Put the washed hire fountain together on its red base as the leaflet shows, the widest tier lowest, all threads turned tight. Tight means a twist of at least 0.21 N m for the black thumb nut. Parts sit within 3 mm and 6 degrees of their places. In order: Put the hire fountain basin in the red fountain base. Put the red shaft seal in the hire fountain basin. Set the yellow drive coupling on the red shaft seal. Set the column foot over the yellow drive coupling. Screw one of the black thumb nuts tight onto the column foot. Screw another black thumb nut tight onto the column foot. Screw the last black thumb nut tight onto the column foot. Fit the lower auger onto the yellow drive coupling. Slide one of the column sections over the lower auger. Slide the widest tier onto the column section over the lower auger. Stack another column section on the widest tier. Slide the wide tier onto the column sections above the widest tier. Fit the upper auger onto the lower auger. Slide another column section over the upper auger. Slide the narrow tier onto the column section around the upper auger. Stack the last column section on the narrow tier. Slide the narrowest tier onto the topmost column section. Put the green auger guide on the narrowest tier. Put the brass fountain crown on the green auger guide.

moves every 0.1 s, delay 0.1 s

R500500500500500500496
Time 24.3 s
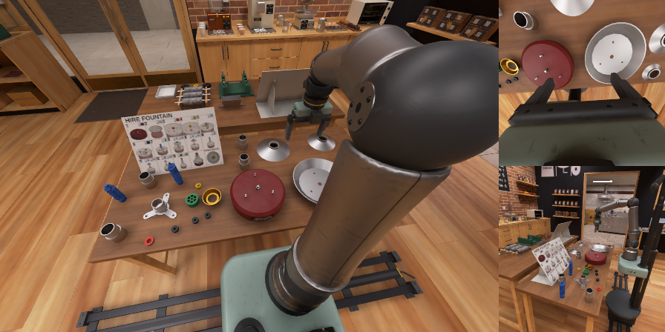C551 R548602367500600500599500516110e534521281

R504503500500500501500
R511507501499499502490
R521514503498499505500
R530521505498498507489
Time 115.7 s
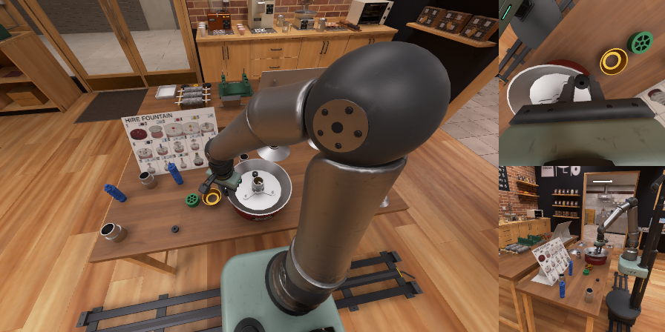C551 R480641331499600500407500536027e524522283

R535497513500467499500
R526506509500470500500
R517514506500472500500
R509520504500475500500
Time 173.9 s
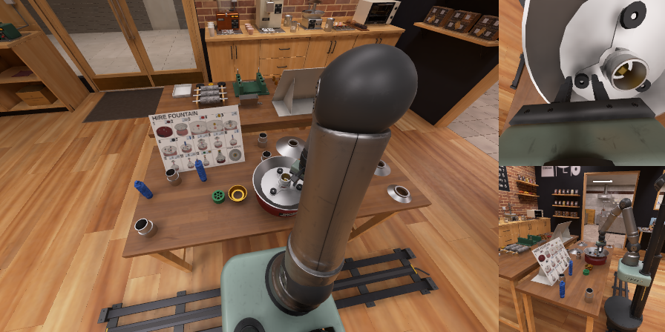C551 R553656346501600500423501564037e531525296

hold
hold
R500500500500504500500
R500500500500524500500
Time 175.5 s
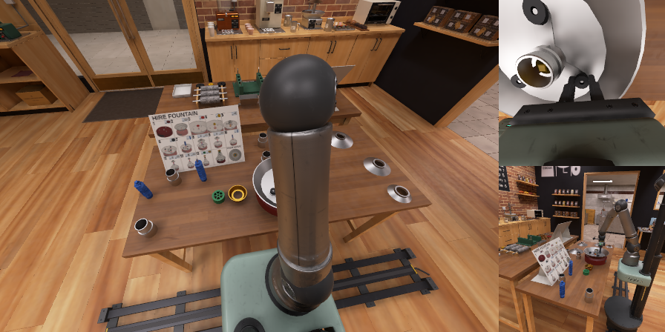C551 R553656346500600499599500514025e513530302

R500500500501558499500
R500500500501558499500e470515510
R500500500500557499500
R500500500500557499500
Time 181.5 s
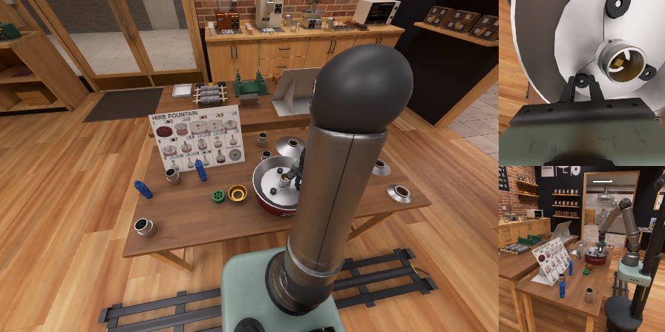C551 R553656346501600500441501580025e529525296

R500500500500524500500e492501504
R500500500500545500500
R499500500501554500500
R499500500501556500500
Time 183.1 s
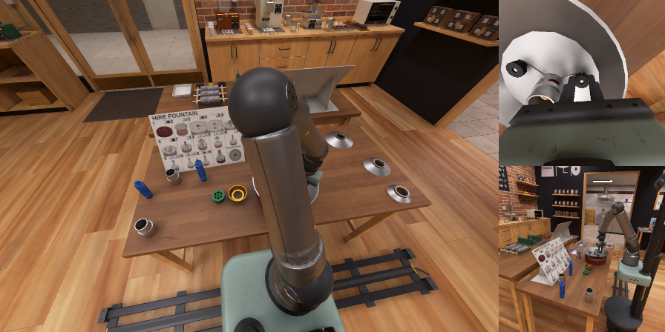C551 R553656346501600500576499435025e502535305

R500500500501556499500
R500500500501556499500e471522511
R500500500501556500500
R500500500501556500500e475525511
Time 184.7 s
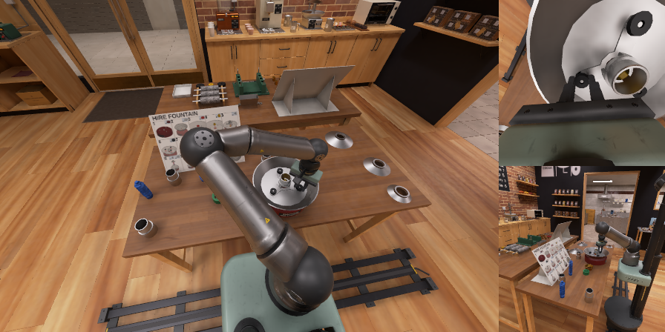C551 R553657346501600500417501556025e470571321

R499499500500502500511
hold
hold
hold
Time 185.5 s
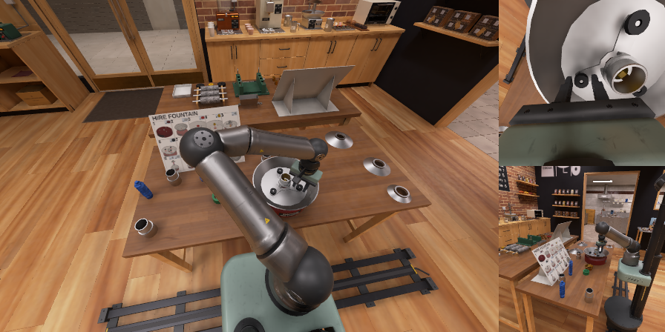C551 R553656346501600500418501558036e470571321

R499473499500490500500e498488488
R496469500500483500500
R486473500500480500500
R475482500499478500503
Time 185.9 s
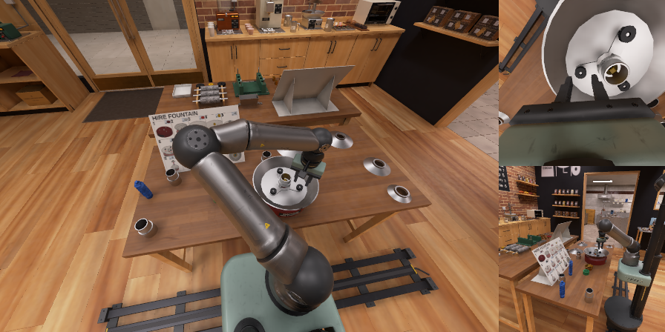C551 R552644346501600501409501542036e469566316

R461489500499476500500
R452493501500474500500
R448494500500472500500
R448494500499472500500e481499454
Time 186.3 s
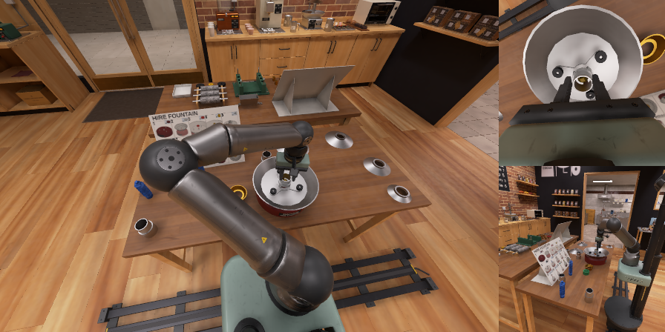C551 R534639346501600500400501505039e461561299

R447495501499472500500e485500456
R447495501500472501503e489498458
R447495501500472501500
R447496501500472501500
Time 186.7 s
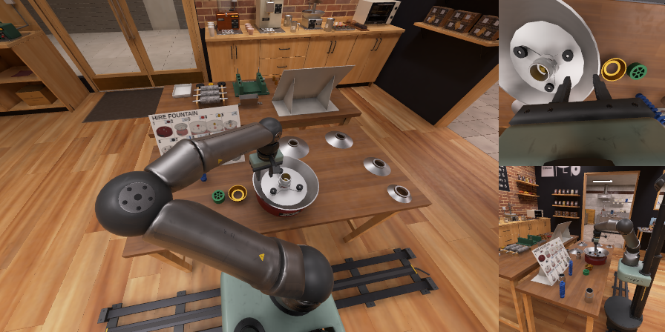C551 R511637346501600500407501463042e454561280

R446497500500472501500
R447497500500472500500
R447497501499472500500
R447498501499472501503e501498483
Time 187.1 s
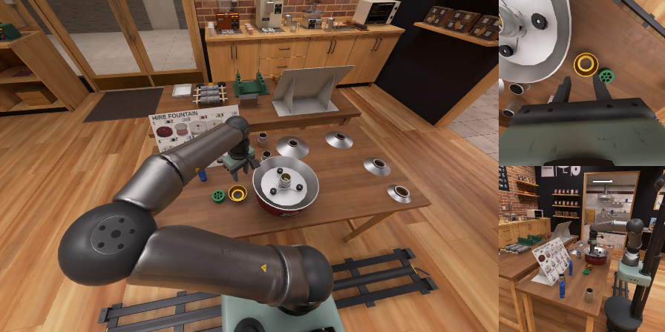C551 R487636347501600500431501427042e454559265

R447499500500472501500e500500486
R447499500500472500500e501500489
R447499501500472500500e501499494
R447498501500472501500e500500497
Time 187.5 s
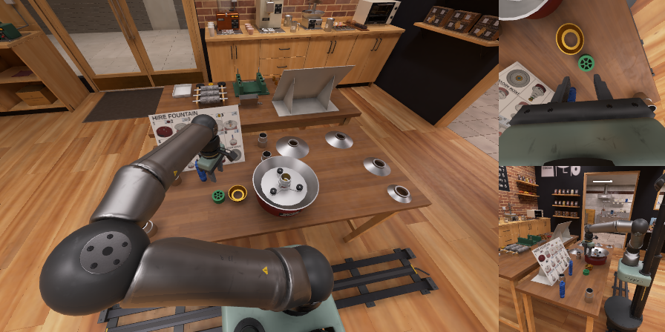C551 R464635347502600500468500405045e454559259

R447498501500472501500e499501500
R447499501500472501503e498503503
R447499501500472501500e497504506
R447499501500472501500e496505509
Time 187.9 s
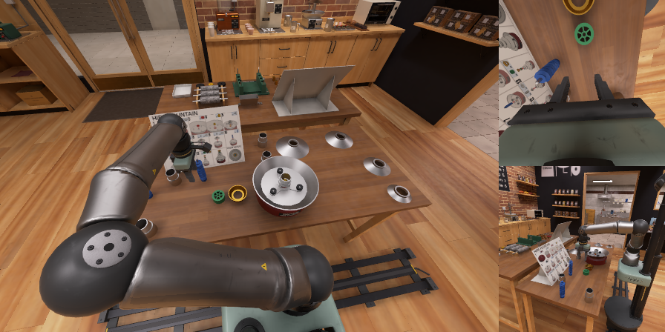C551 R440634347501600500511500401048e453560258

R447499500500472500500e495507511
R447499500500472500500e494509514
R447499501500472501500e493511517
R447499501500472501503e493512520
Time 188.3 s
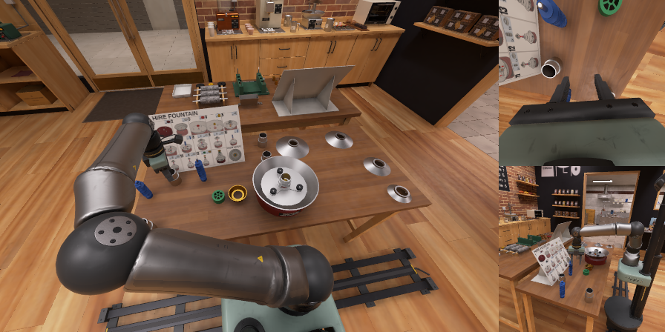C551 R417634347501600500551500414048e451563263

R447499501500472501500e492516523
R448499501499472501500e492519526
R451499501500474500500e493521529
R456499501500477501500e494522530
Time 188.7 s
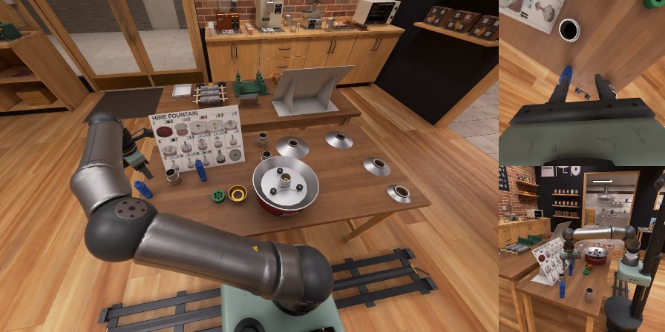C551 R394633347501600500582499443051e447571273

R465501501500481501500
R474505502500484501500
R485514501500486501500
R494521500500488500500
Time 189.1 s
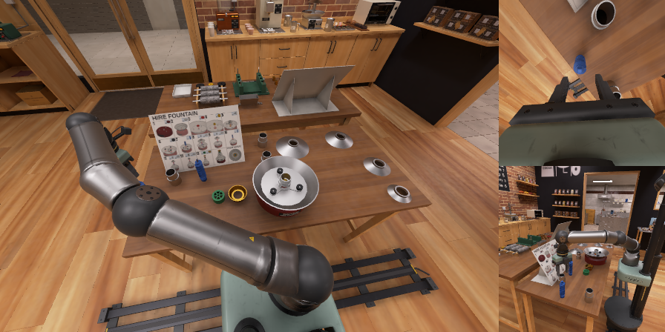C551 R380634348500600500595500469051e445580285

R498520500500493500500
R500515501
R501508500
hold
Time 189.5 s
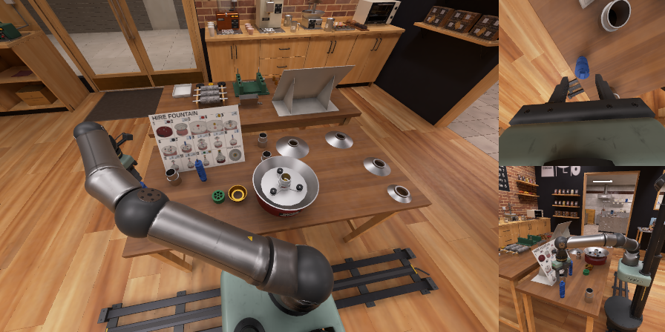C551 R379642348500600500597500477051e444583285

hold
hold
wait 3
R500506501500500500497
R500513501500500500497
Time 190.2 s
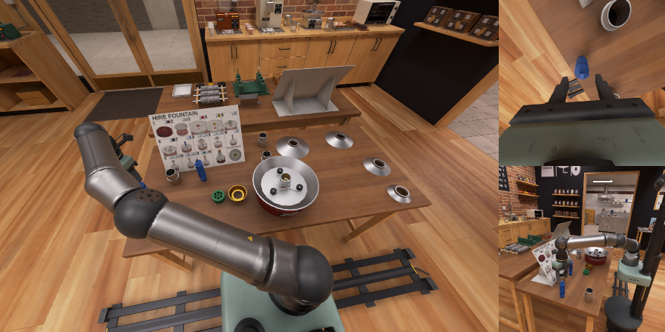C551 R379642348500600500597500477051e444583285

R500520500
R500522500
R500523500
R500522500
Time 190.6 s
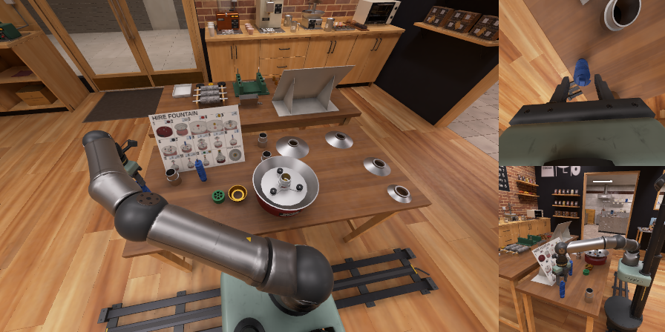C551 R379651348500600500597500477048e443585284

R500518500
R500512500e497507497
R500506500
hold
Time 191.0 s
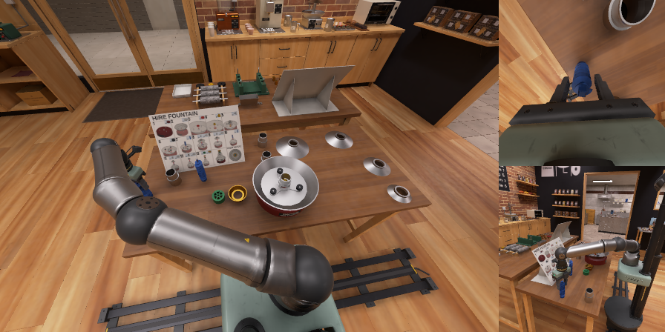C551 R379658348500600500597500477048e442589284

hold
R500500500500500500460
R500500500500500500460
R500500500500500500460
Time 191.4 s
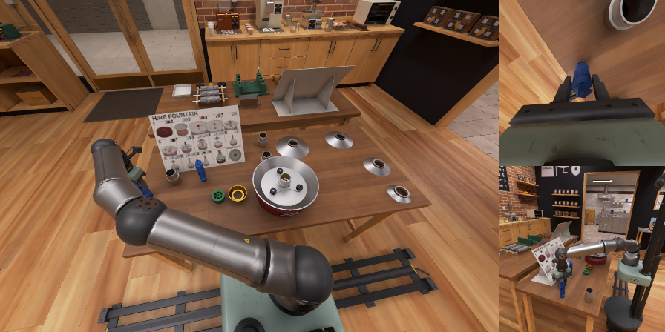C551 R379659348500600500597500477034e442589283

hold
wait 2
R500491500
R501482500
R505478500500498500500
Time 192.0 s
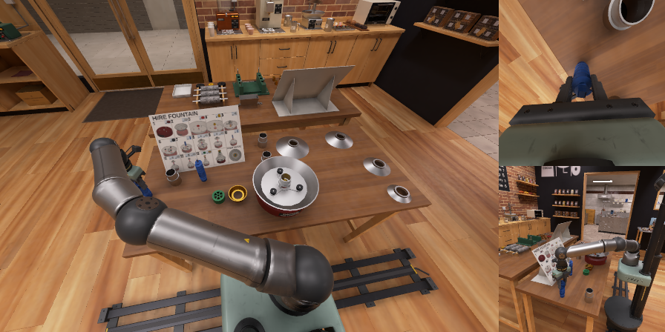C551 R379656348500600500597500477033e442589283

R511479501500497500500
R524482501500497500500
R537487501500496500500e507472478
R547489500500495500500e509470476
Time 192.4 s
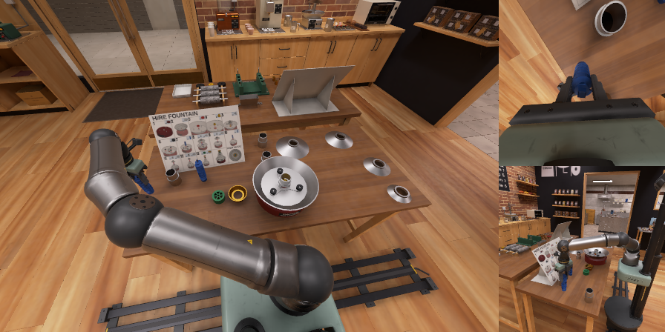C551 R387648348500600500598500481033e444581280

R551489501500494499500e512469479
R553488501500494499500e515468484
R552489501500495499500e516470487
R552488502500495499500e517472490
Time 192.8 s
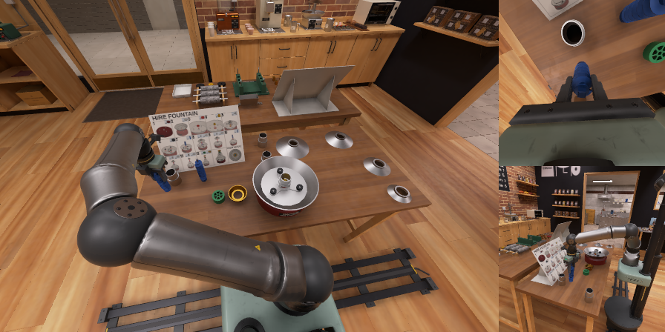C551 R409643348500600500599500490033e449566271

R552488502500494500500e519473492
R553489502500494500500e520474494
R553489501500495499500e521474496
R552488502500495499500e522475498
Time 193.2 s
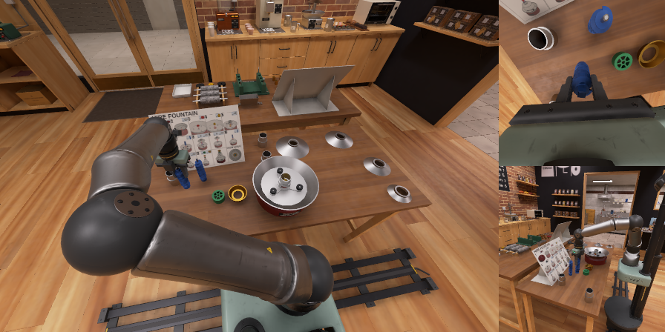C551 R432638349499600500600501498033e458554267

R551488501500495499500e523477499
R552488502500495499500e523478500
R553488502500494500500e524478501
R552489501500494500500
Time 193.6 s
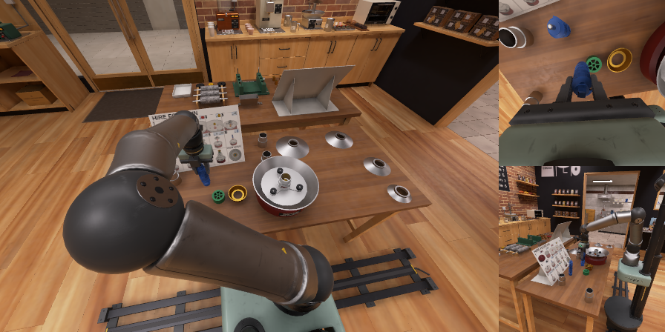C551 R455633350500600500600500507033e468543266

R552489501500495499500
R552488502500495499500
R552488502500495500500e528483503
R552488501500495500500e527485503
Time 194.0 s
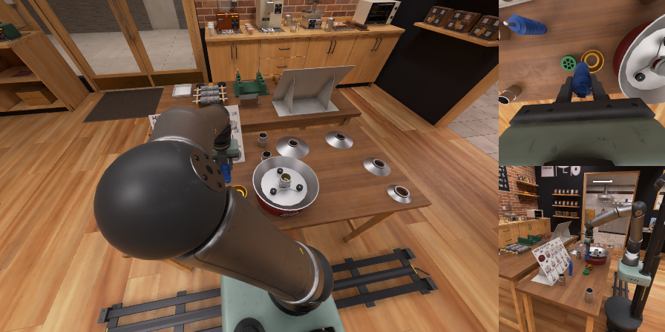C551 R478628350500600500599500515033e481534267

R552489501500494499500e528486503
R552489502500494499500e529487504
R552489502500495499500e529488504
R552488502500495499500e529489504
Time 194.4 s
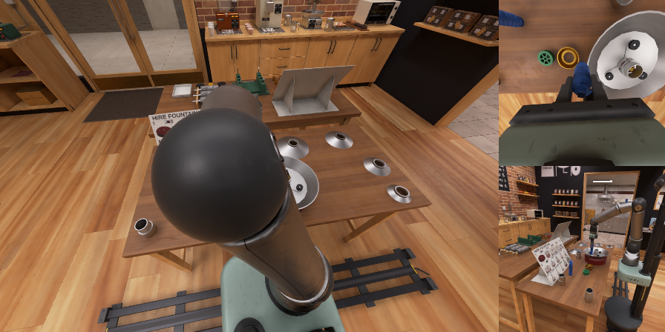C551 R501623351500600500597500523033e494527269

R552488501500495500500e529491504
R551489501500495500500
R549490501500495499500
R542491501500496499500
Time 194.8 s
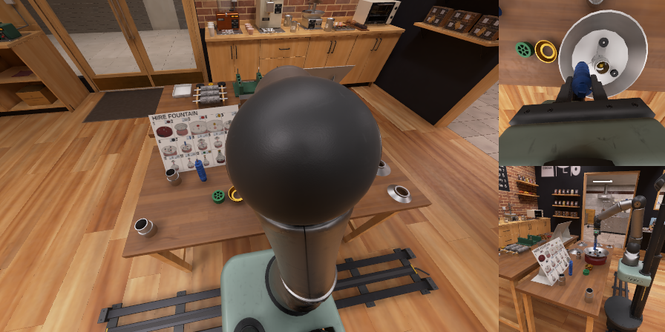C551 R524618352500600500595500531033e507523270

R533493501500496500500
R522501501500497500500
R513510501500497499500
R506514500
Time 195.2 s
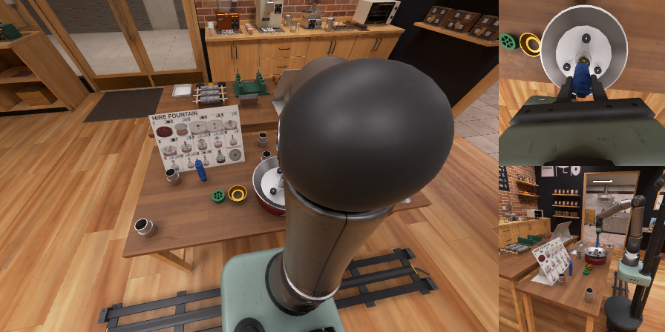C551 R536618352500600500593500536033e516521272

R501513500
R499507500
hold
R500500500
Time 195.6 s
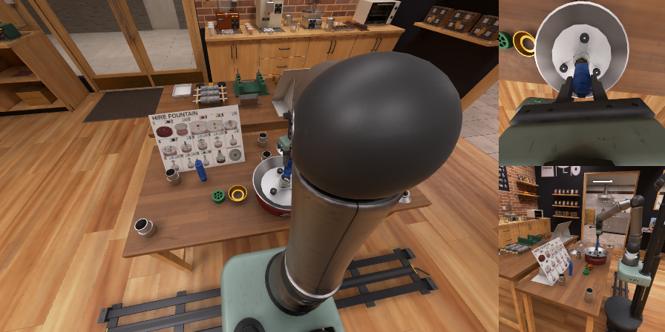C551 R537622352501600500593499537033e518521274

hold
hold
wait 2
R500505500499499501500
R500510501
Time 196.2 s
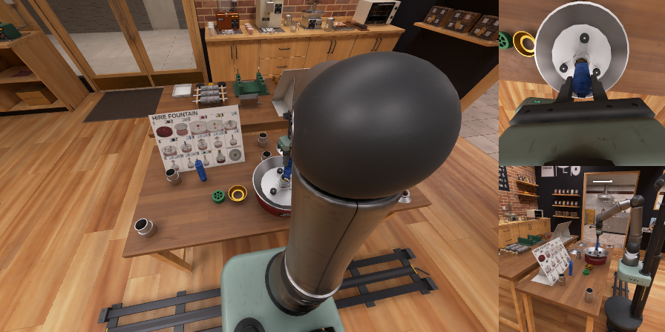C551 R537622352501600500593499537033e518521274

R500515501499500501500
R500517500
R500516500
R500512500
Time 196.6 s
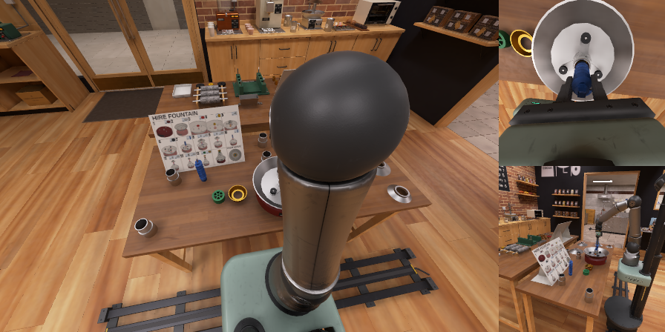C551 R537628352499600499593501538033e514522279

R500510500
R500508500
R500505500
hold
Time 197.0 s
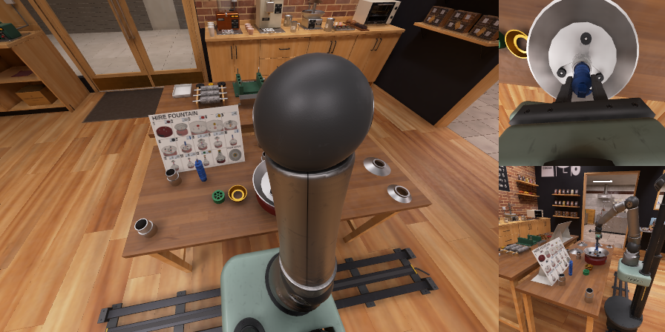C551 R537633352499600499593501538033e512523282

hold
R500501500500500500517
hold
hold
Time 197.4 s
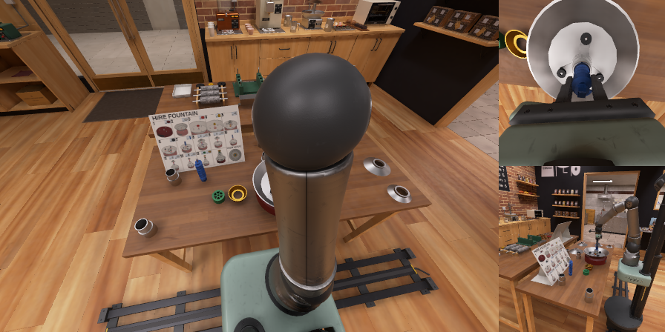C551 R537633352499600499593501538042e512523283

hold
hold
hold
R500491500
R500482500
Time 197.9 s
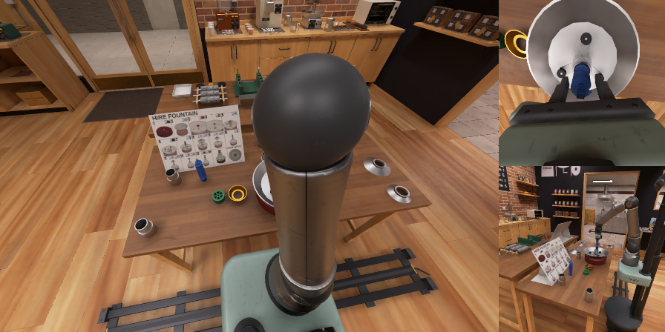C551 R537633352499600499593501538050e512523283

R500472500
R499468501e528492478
R499473504e518496487
R498482509500499499503e499500499
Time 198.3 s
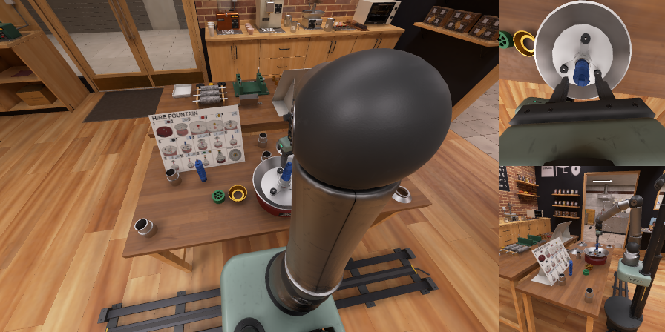C551 R537622352499600499593501538050e521521275

R496493517e476505514
R494503523500500500500e464510527
R493510530e465514535
R492513538e467519543
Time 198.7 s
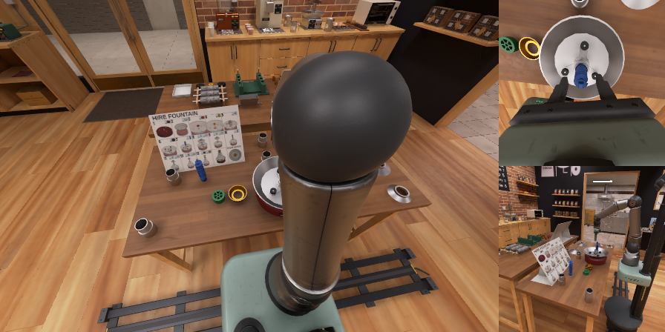C551 R536618359500600499592501538053e513523280

R490516546e470524548
R489518550501499500500e476527548
R489517549501499500504e482529546
R488516550e487530544
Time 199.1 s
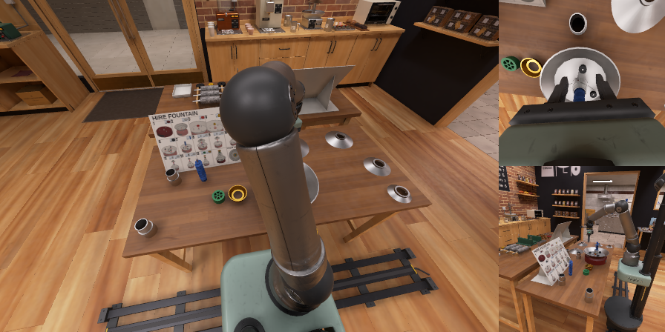C551 R531625378500600499592501539053e500533300

R488516550501499500500e492531542
R489516550e495532540
R489516550501499500503
R488516550
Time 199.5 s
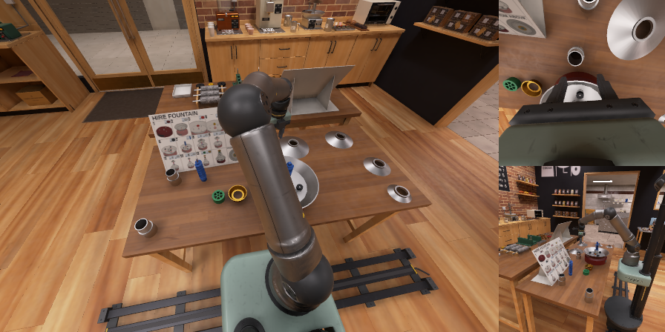C551 R526632400500600499592501540057e496547320

R488516550
R488515550
R489514548501500500503
R491513541e513541529
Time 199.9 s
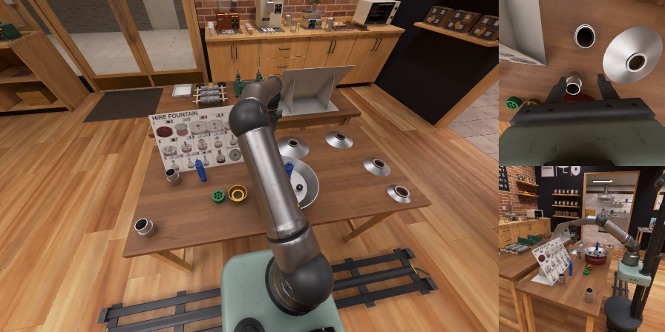C551 R521640422500600499591501540060e499563336

R492514532
R494519519501499499500
R498523509
R499520503
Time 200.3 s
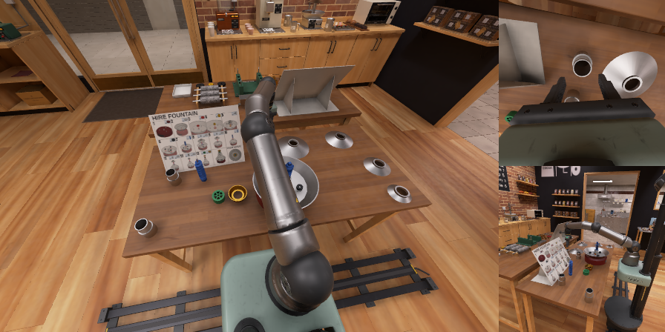C551 R518647435500600499591500541063e505579347

R500514501
R500507499
R500502500
hold
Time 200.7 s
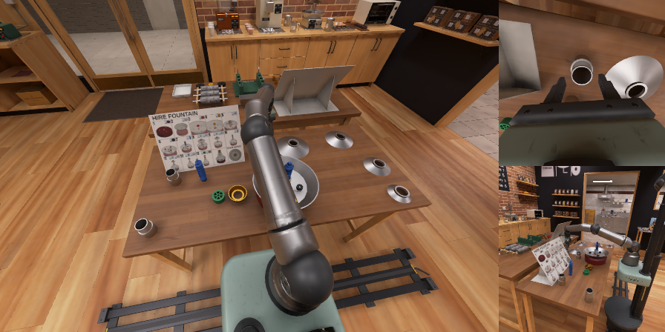C551 R518654436500600499591500541063e504582348

hold
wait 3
R500506500500500500497
R500512500
R500517500
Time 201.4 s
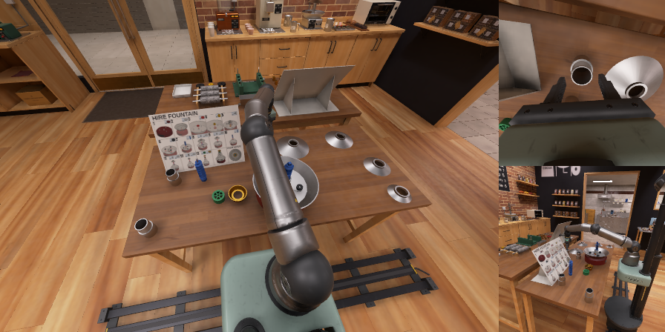C551 R518655436500600500591500541060e504582348

R500519500
R500517500
R500512500
R500505500
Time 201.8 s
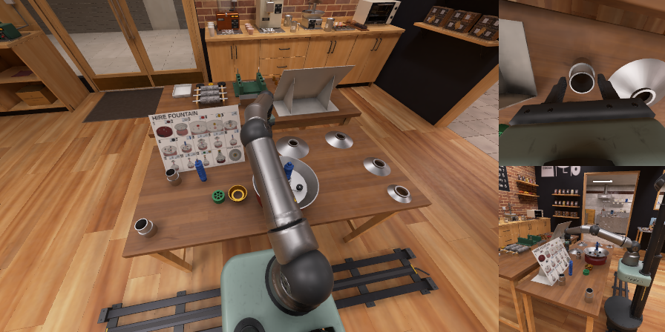C551 R518662436500600499591500541060e504585349

hold
hold
R500500500501500500460
R500500500500500500460
